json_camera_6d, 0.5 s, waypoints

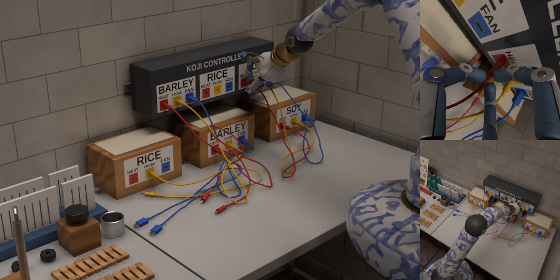R 123 -161 1809, -44 40 80, 48 -65 59, 13, tips 0 -15 132, 12 7 133, -13 8 133. Base. Camera 1548, -1 -92 -38
{"arm": {"position": [0.123, -0.161, 1.809], "rotation": [-0.760, -0.642, -0.096, 0.478, -0.653, 0.587], "gripper": 0.013, "thumb": [0.000, -0.015, 0.132], "index": [0.012, 0.007, 0.133], "middle": [-0.013, 0.008, 0.133]}, "base": [0.000, 0.000, 0.000]}

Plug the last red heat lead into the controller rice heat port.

{"arm": {"position": [0.147, -0.140, 1.747], "rotation": [-0.786, -0.578, -0.219, 0.307, -0.673, 0.672], "gripper": 0.020, "thumb": [0.000, -0.018, 0.132], "index": [0.015, 0.009, 0.133], "middle": [-0.016, 0.009, 0.133]}, "base": [0.000, 0.000, 0.000]}
